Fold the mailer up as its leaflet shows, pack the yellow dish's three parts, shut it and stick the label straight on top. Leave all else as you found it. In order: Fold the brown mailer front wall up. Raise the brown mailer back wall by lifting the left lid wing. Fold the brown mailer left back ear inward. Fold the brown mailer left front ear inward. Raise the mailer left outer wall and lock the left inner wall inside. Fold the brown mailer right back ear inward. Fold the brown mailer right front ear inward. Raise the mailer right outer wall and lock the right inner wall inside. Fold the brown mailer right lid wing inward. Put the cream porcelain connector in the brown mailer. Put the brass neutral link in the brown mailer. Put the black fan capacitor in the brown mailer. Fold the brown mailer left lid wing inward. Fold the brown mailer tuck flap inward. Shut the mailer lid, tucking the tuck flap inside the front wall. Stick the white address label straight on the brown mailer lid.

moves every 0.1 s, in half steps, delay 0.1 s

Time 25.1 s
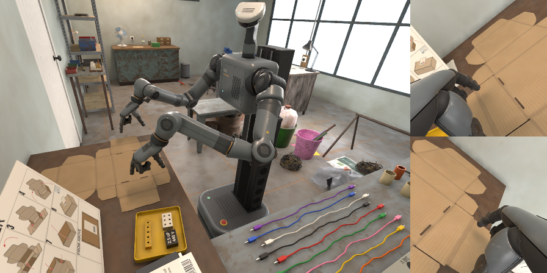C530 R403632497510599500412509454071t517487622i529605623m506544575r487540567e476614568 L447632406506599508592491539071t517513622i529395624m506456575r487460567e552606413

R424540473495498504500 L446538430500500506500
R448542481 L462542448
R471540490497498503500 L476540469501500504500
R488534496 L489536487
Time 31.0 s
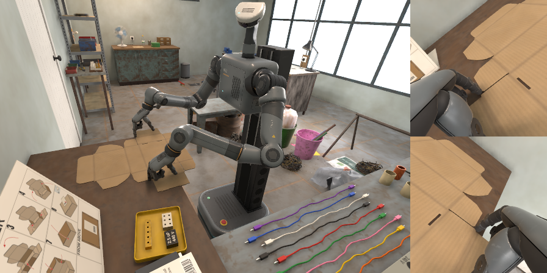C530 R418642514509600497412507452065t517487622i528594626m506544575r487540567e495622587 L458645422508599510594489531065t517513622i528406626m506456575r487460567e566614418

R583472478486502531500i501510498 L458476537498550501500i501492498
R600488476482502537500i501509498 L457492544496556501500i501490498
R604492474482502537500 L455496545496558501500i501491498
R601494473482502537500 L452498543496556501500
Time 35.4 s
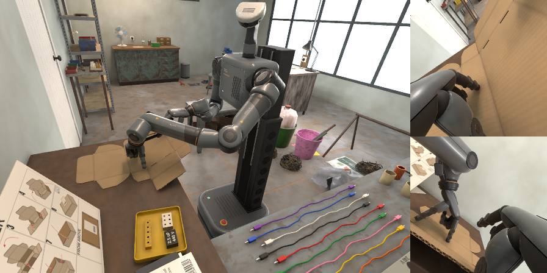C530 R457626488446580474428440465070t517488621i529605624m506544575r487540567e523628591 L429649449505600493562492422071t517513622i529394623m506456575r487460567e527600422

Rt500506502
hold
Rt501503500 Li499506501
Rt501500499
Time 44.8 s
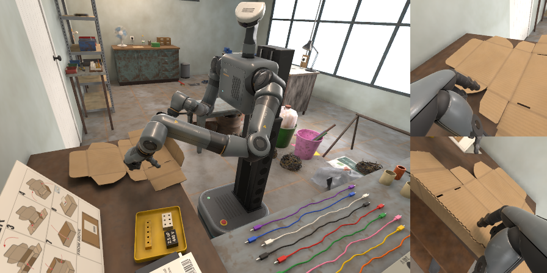C530 R455642486503600502423504437071t517487622i529605624m506544575r487540567e507629575 L444629413514592536599488491071t517513621i529394624m506456575r487460567e548599408

R492534496500500500500 L460530466523448498500
R492530496 L458538473523450500500
R495520498 L462548478525458504500
Ri500501500 L468558482526468505500
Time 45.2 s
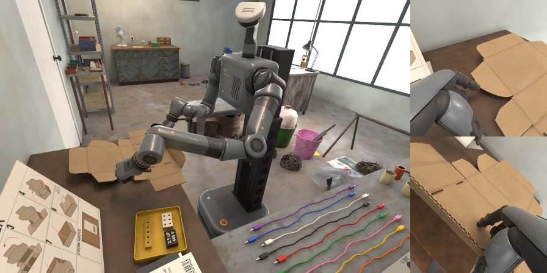C530 R453648485502600501422502437071t517487622i529605624m506544575r487540567e508629576 L435634406498584554595484528071t517513622i529394624m506456575r487460567e545602412

L475560486524480506500
L485556493520490508500
L484544508514496508500
L481532524508498504500
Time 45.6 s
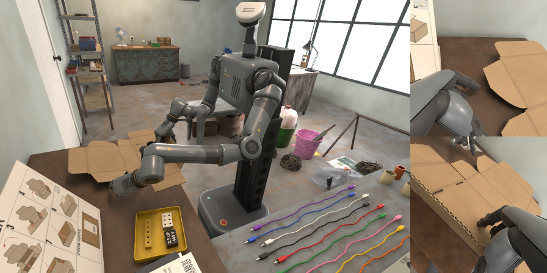C530 R453649484501600500422500437070t517487622i529604624m506544575r487540567e509629576 L430645404484573567590483540071t517513622i529394624m506456575r487460567e542606416

L475516535504500500500
Ri500501500 L474506539
L484502525
hold
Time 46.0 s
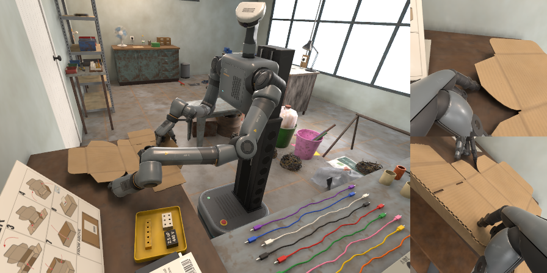C530 R453649485500600500422500437071t517487622i529606623m506544575r487540567e509629576 L425649411483570570590482540071t517513622i529394624m506456575r487460567e539607420

L497502499
L497502499
Ri500498501
hold
Ri500497501 L497504499
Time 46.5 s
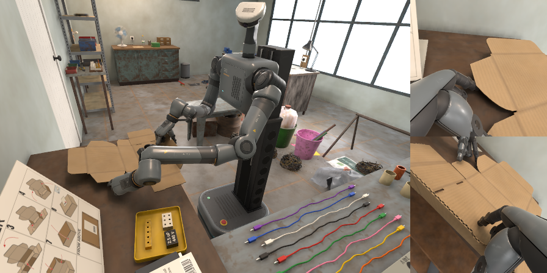C530 R453649485500600500422500437072t517487622i529607623m506544575r487540567e509629576 L425649412483570570590482540071t517513622i529394624m506456575r487460567e539607420

L495504498
hold
Ri500498501 L497502499
hold
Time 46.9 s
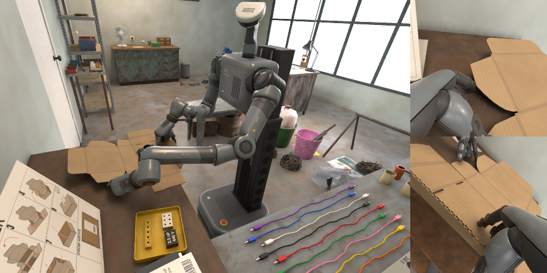C530 R453649484500600500422500437071t517487622i529606624m506544575r487540567e509629576 L425649412483570570590482540071t517513622i529394624m506456575r487460567e539607420

Ri500498501
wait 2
Ri500497501
L496494501501500502500
Ri500497501 L492464512504498505500
L493436522508498510500
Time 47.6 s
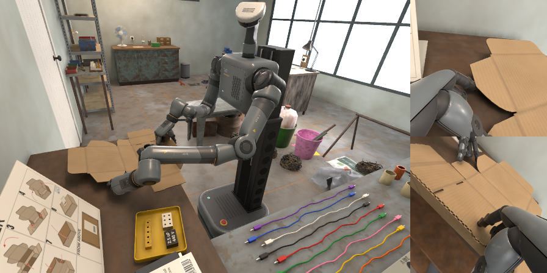C530 R453649484500600500422500437071t517487622i529605624m506544575r487540567e509629576 L424646413481568570590484541071t517513622i529395624m506456575r487460567e540608420

Ri500497501 L512424526516498520500
L534428523526496529500
L549436522529498532500
L555444528526500529500
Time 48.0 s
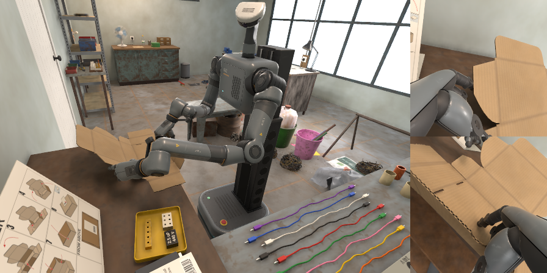C530 R452649484500600500422500437071t517487622i529605624m506544575r487540567e509629576 L428631418469555578591493541071t517513622i529394624m506456575r487460567e548612421

L559450533516500520500
L565454536508500510500i500501500
L567460537e572512505
L570470540
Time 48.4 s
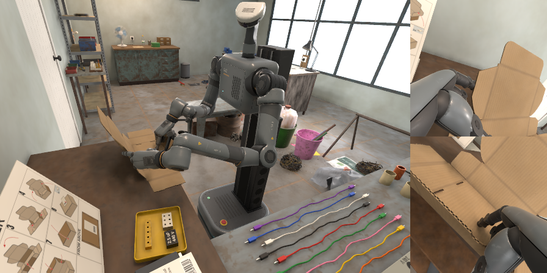C530 R452649484500600500422500437071t517487622i529605624m506544575r487540567e509629576 L442620425462543582591500542071t517513622i529394623m506456575r487460567e563619425

L575482540
L576492542
L576502542i500502501
L575514540
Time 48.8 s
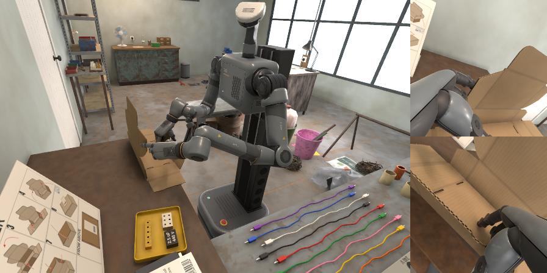C530 R453649484500600500422500437071t517487622i529605624m506544575r487540567e509629576 L458617435462543582591500542071t517513622i529393623m506456575r487460567e580621428

L572526539i500503501
L568536539i500504501
L565544538
L557546532
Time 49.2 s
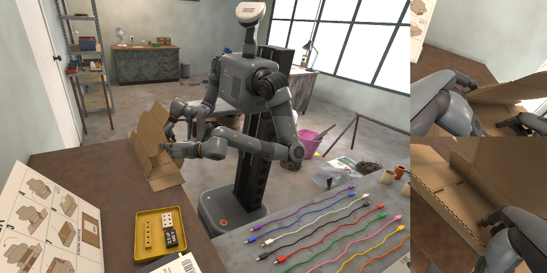C530 R453649484500600500422500437071t517487622i529605624m506544575r487540567e509629576 L474622443462542582591500542071t517513622i529394623m506456575r487460567e597621437

L532530518i500503501
L501506502
L463476480i500505501
L433454463i499506501
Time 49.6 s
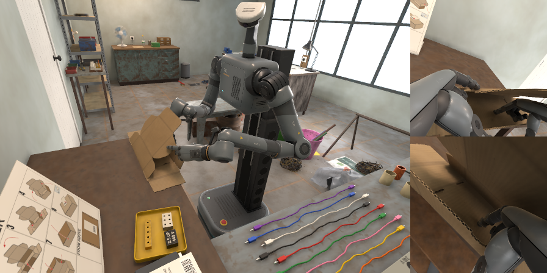C530 R453649484500600500422500437071t517487622i529606624m506544575r487540567e509629576 L479626446463542583591500541070t517513621i529396624m506456575r487460567e605620443

Ri500496501 L415454455i500505501
L410466452i499506502
L407480451i499507502
L407494451
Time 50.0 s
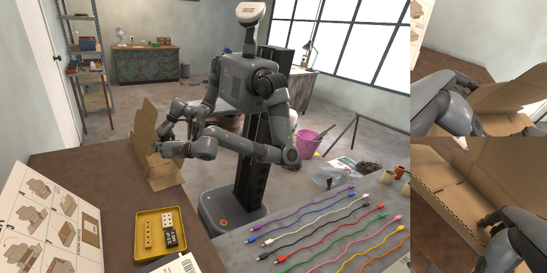C530 R452649484500600500422500437070t517487622i529605624m506544575r487540567e509629576 L461617436463542583591500540067t517513621i528402625m506456575r487460567e588621431

L407510451
L407526451
L412540452i501492498
Ri500498500 L423546458i501489498
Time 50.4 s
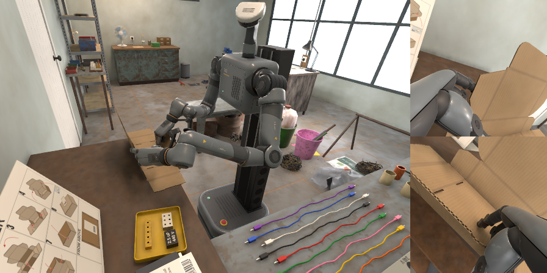C530 R452649484500600500422500437070t517487622i529604624m506544575r487540567e509629576 L441620425464542583592500540065t517513621i528406626m506456575r487460567e568619424

Ri500499500 L456532478i501490498
Ri500500499 L485514493
hold
Ri500501499
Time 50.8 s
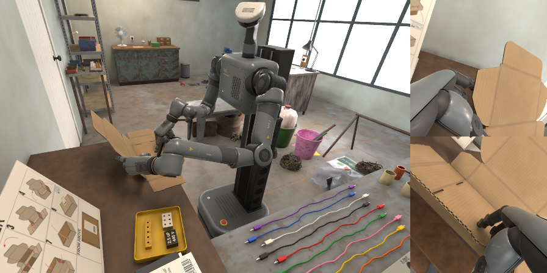C530 R453649484500600500422500437070t517487622i529605624m506544575r487540567e509629576 L434625421463542583591500540071t517513621i529395624m506456575r487460567e557617423

Ri500501499
Ri500501499
Ri500502499
hold
Ri500502498
hold
Ri500503498
hold
Ri500503498
hold
Ri500503498 L499502498
R494514502505490496500 L511506472
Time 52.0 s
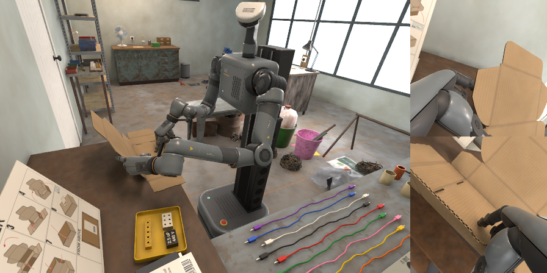C530 R453649485500600500422500437071t517487622i529607623m506544575r487540567e509629576 L434625421463542583591500541070t517513622i529395624m506456575r487460567e557617423

R489514504505480496500i500503498 L528514443
R487514505505474496500 L540528440493500494500
R487514505507472495500i500504498 L543542456484502487500
R486514507506472493500i501505497 L542554487475504477500
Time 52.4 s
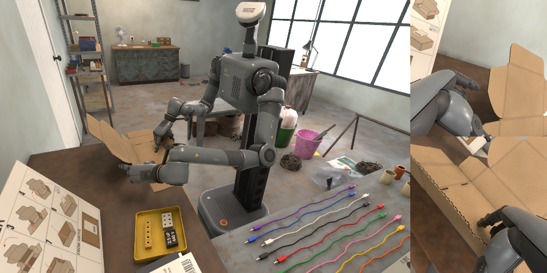C530 R451649485500600500433500426071t517487622i529606624m506544575r487540567e506628579 L441629411464546581591499541070t517513622i529395624m506456575r487460567e560616421

R486514507504472494500 L538562511470504471500
R486514507505472496500 L532564529469502469500
R485514506505472496500i501505497 L525556538471502474500
R485514506505470496500 L507536547481502484500
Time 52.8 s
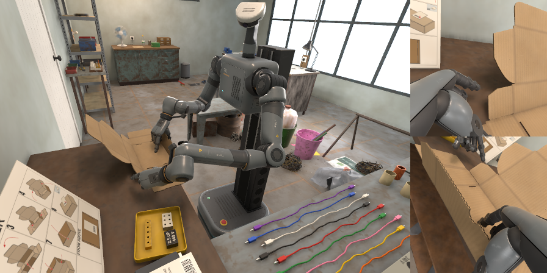C530 R448649487500600500449500414072t517487622i529607623m506544575r487540567e501626583 L450643414478569569591489540070t517513622i529395624m506456575r487460567e568614418

R486514507507472497500 L491514550493502492500
R491514503507482497500 L501496538495510498500
R496514501505492496500 L525484521492522496500
L535476513486536497500e502480476
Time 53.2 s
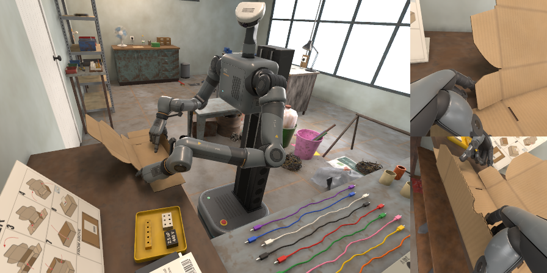C530 R446649488500600501463501407072t517487622i529608622m506544575r487540567e496623585 L451645423486575564592487536071t517513622i529394624m506456575r487460567e569615419

Rt499500499 L528470513482548496500
Ri500502498 L516470515480552497500
L504472522480552497500
R500512500 L493480528478552499500
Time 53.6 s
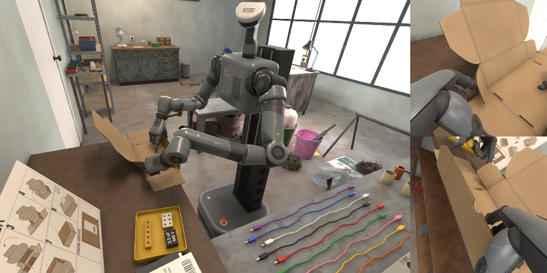C530 R446649488500600500464500407072t517488621i529608622m506544575r487540567e496623585 L458638427511585552599487500071t517513622i529394624m506456575r487460567e565608412

Rt500501500i500502499 L481484530479552501500
Rt500502501 L471490530480552503500
Rt501503501i500501499 L462496529481550507500
Rt501504501i500501499 L457504529487536505500
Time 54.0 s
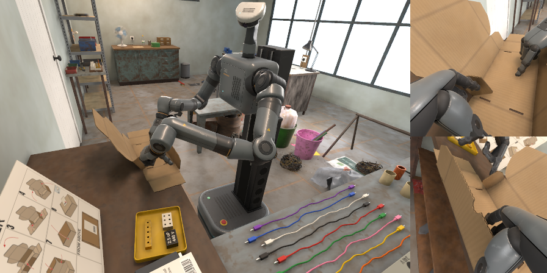C530 R446649488500600500464500407071t517489622i529608622m506544575r487540567e496623585 L453636432525592531592486464070t517513622i529395624m506456575r487460567e551603410

Rt501504501i500501499 L457510527493518503500
Ri500501499 L491504503500496500500
Rt500501500i500501499 L535496474509478497500
L551498460516460496500
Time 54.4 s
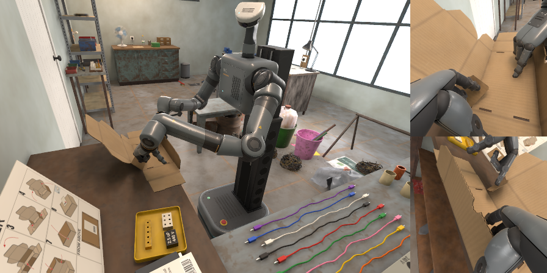C530 R446649488501600500464500407067t518492622i529608623m506544575r487540567e496623585 L450636434526592528591486462070t517513622i529395624m506456575r487460567e545602411

Rt499499500i500500499 L541506461521450494500
L523514466524446495500
L512520468522448496500
L505516479515464499500
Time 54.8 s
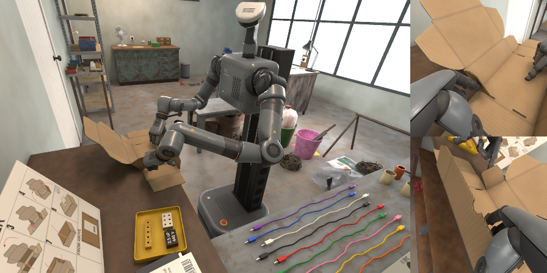C530 R446649488500600500464500407068t517491622i529608623m506544575r487540567e496623585 L458638427514586550599487495070t517513622i529395624m506456575r487460567e562606410

Rt500501500 L501508491506486500500
hold
hold
hold
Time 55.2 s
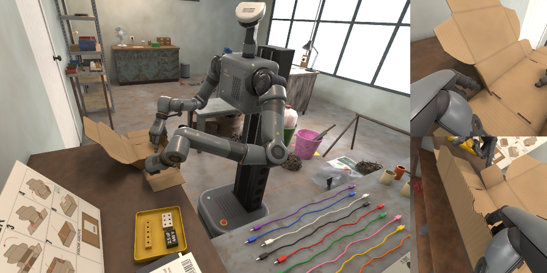C530 R446649488500600500464500407067t517492622i529608623m506544575r487540567e496623585 L458639426508583555599486506070t517513622i529395624m506456575r487460567e567608412

Ri500500499
Ri500500499
hold
L499500498498500501500
L508496499486490509500
L520492501470476522500
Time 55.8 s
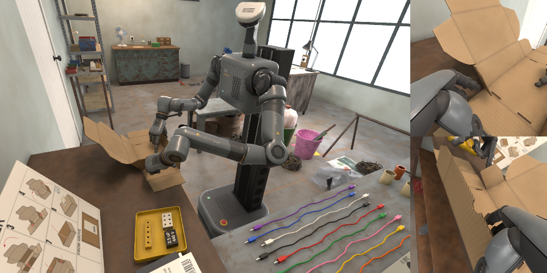C530 R445649487500600500464500407067t517492622i529607623m506544575r487540567e496623585 L459639426505586551599489509070t517513622i529395624m506456575r487460567e569609412

L527488505461470527500
L527486509460470530500e576530544
L524488508460472530500e568540562
L524490508460472530500e561544578
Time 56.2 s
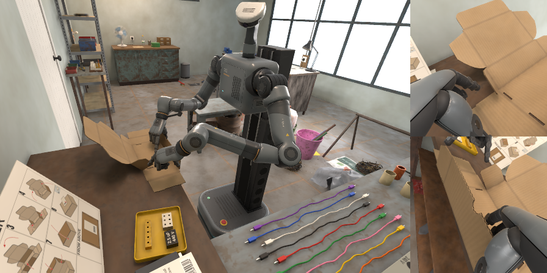C530 R446649488500600500464500407067t517492622i529607623m506544575r487540567e496623585 L463636426480594526595513528070t517513622i529395624m506456575r487460567e582613417

L524490506460470530500e556546592
L526494507460468530500e549546610
L533500513460470530500
L541504523463472527500
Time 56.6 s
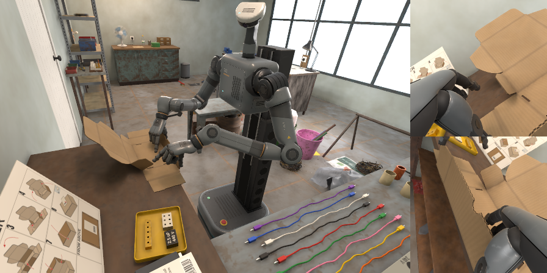C530 R446649487500600500464500407067t517492622i529607623m506544575r487540567e496623585 L468633426457590490581543539070t517513622i529395624m506456575r487460567e594622437

L534510539474482516500
L518516553
L490514548500500500500
Rt501500500 L466508534504504500500
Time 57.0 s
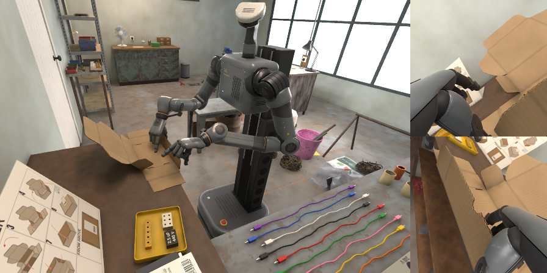C530 R446649488500600500464500407067t517492622i529608623m506544575r487540567e496623585 L474634435450582472572557540070t517513622i529395624m506456575r487460567e603625462

L450504510513508501500
L448502485524514502500
L448500475531518503500
Rt499499500 L447500479536520504500
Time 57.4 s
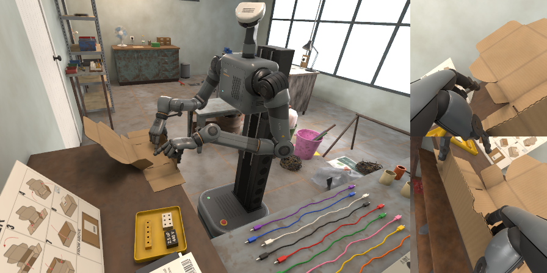C530 R446649488500600500464500407067t518492622i529608623m506544575r487540567e496623585 L464634436447584487574554541071t517513621i529395624m506456575r487460567e595628459

Rt499496500 L445500490538522505500e462488416
Rt499496500 L446500503541522506500e463484422
L451500516543520505500
Rt499499499 L457502527543518507500t501498501
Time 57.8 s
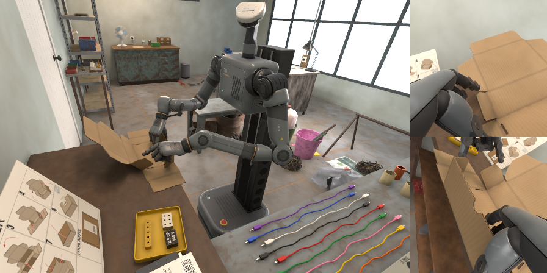C530 R446649487500600500464500407072t517488622i529607623m506544575r487540567e496623585 L452635436444580519579544543072t516514621i529395624m506456575r487460567e587626441

Rt499499500 L465506537543516507500
L475510541540514504500t501498500
L486510548527510503500
Rt500501500 L497508548t502500499
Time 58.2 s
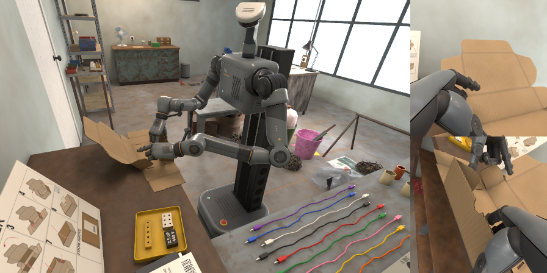C530 R446649488500600500464500407073t517486622i529607623m506544575r487540567e496623585 L446635446444568548582535545071t516513621i529395624m506456575r487460567e582624433

Ri500500499 L500502513500500500500t501503499
L500496466493496498500t501506498
L510494441477492496500
L523494447464486494500
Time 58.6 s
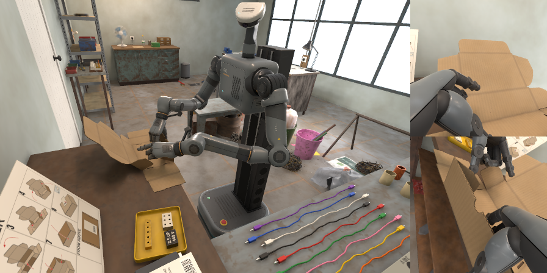C530 R446649488500600500464500407073t517487621i529608623m506544575r487540567e496623585 L446635445444569546582536545073t517516620i529395624m506456575r487460567e581624434

L535494461457482493500t500500501
Rt500501500 L543496473455480493500t500497502
L532498482469486497500t500496502
L512500491489494498500
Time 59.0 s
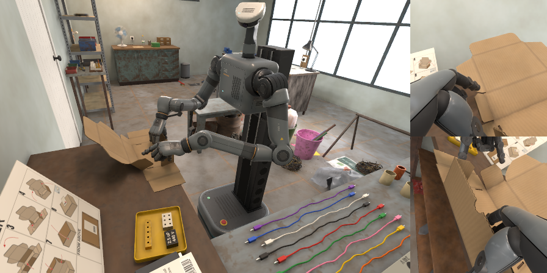C530 R446649488500600500464500407072t517487621i529608623m506544575r487540567e496623585 L454634436444581516578546543073t517516621i529395624m506456575r487460567e587626440

Lt500498501
Rt500499499
Rt500497498
Rt500496498
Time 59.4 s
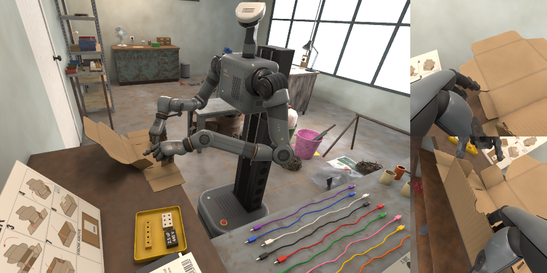C530 R446649488500600500464500407073t517487621i529608623m506544575r487540567e496623585 L455634436444582513578546543071t517513622i529395624m506456575r487460567e588626442

L509502490500496504500
L539504468502490516500
L565506452505486524500
L575506444504486528500
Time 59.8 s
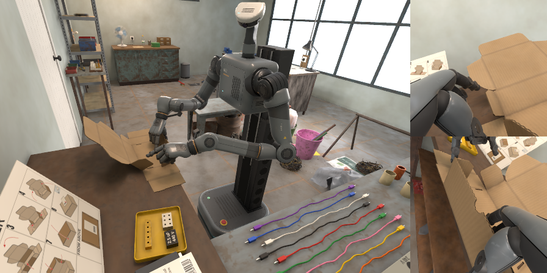C530 R446649488500600500464500407076t517483619i529608623m506544575r487540567e496623585 L463634430435575511570553548071t517513622i529395624m506456575r487460567e597625450

L573508443502484529500
L571510444504484528500
L573510445504484528500
Rt499500500 L573510445504484528500
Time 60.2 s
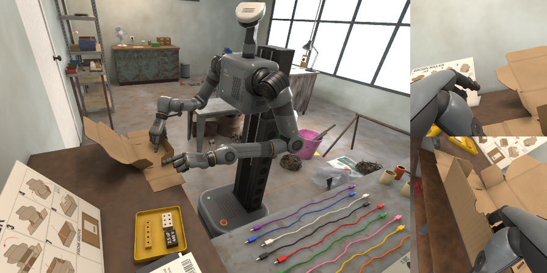C530 R446649488500600500464500407076t517483619i529608623m506544575r487540567e496623585 L476634420421562505553564555071t517513622i529395624m506456575r487460567e607623462

L565516450502484527500
L549532467495486526500
L533548486487488522500
L515560505481490518500
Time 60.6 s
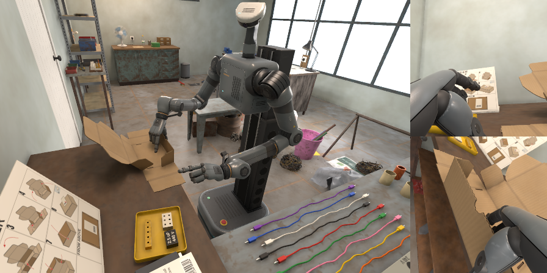C530 R446649488500600500464500407076t516483619i529608623m506544575r487540567e496623585 L489639411411545495533574559071t517513622i529395624m506456575r487460567e610621475

L494554513481492511500
L468532516489496506500
L451510516
L444502516e469512497
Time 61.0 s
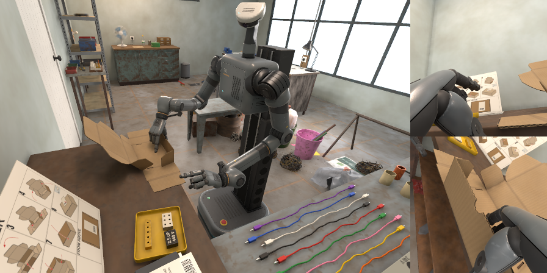C530 R446649488500600500464500407076t516483619i529608623m506544575r487540567e496623585 L486647413408536486525582551071t517513622i529395624m506456575r487460567e601624482

L453494511e482508492
L472480504503500497500e498502494
L487466499507500495500e509498497
L486458492514504493500e512498487
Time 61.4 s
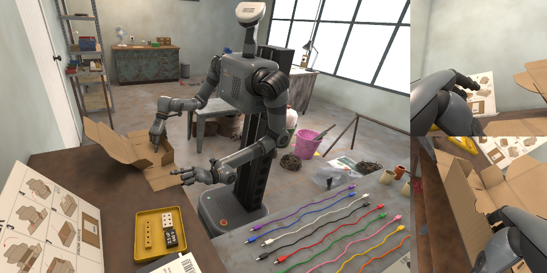C530 R446649487500600500464500407077t516483619i529608623m506544575r487540567e496623585 L478644415408538487526581553071t517513622i529395624m506456575r487460567e597626481

L479462489524510489500
L470472481536514482500
L463480480543516478500t500498501
Rt501500500 L461484482543518473500
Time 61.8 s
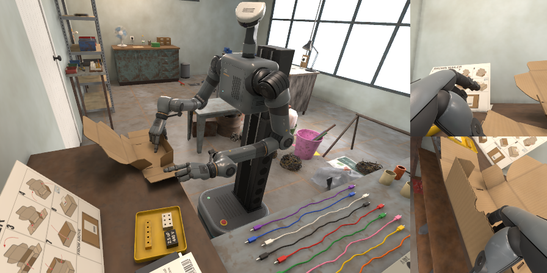C530 R445649487500600500464500407077t516483619i529609622m506544575r487540567e496623585 L473637413412548504538565566072t517514621i529395624m506456575r487460567e600626474

Ri500498500 L461486487540518470500
Ri500497500 L460490491539516466500
L460494496538514465500
Rt499501500i500497501 L460494496538514465500
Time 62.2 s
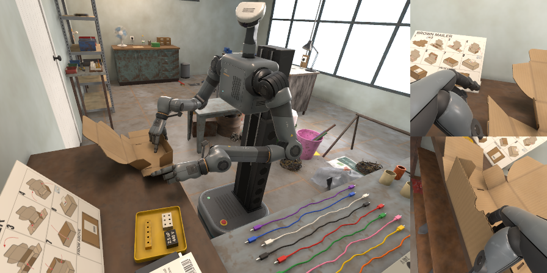C530 R445649487500600500463500407078t518482619i529609622m506544575r487540567e496623585 L466636411427561531558532575071t516513622i529395624m506456575r487460567e599624449

R498512501i500496501 L454494498538516465500
R490512495t498501500 L444498498541516466500
R481512490i500496501 L434502499543516467500
R477512489i500495501 L432504502546514468500t503499501
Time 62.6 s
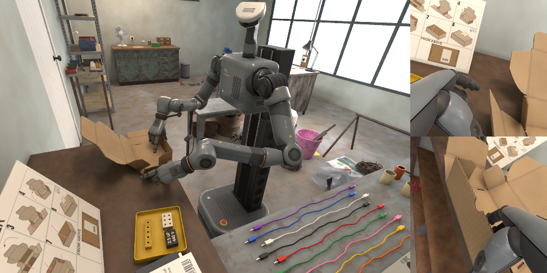C530 R444649487500600500463500407078t517482618i529608622m506544575r487540567e495623585 L456635412448563558570493571070t515513622i529395624m506456575r487460567e588617425

R475514490 L434504501546512468500
R478514491i500498500 L436504505546512468500
R482514492 L446502505539510473500
R488514496i500500499 L469500503522504483500t502500500
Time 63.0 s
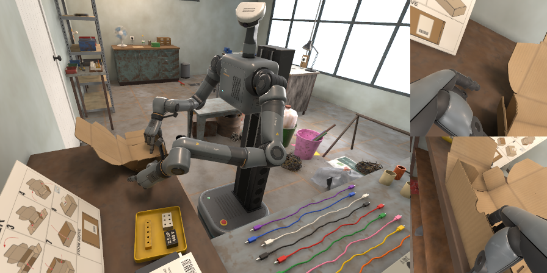C530 R440649484500600500464500407075t516483618i529605624m506544575r487540567e492622581 L444635413468549581570455555070t517512622i529395624m506456575r487460567e566610414

Ri500502499
hold
Ri500503498
Ri500503498 L488504502503500497500t501501500
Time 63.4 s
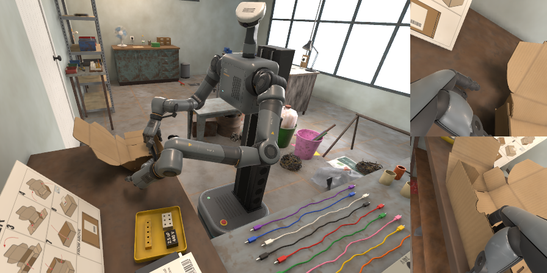C530 R439649483500600500464500407075t516483619i529605624m506544575r487540567e491622580 L442635413471545584569448551069t518511622i529395624m506456575r487460567e560608413

R497516503i500504498 L468504512511506489500t501502500
L448504521517510483500
Ri501505497 L440506522520510480500
L443506525520510480500t501500500
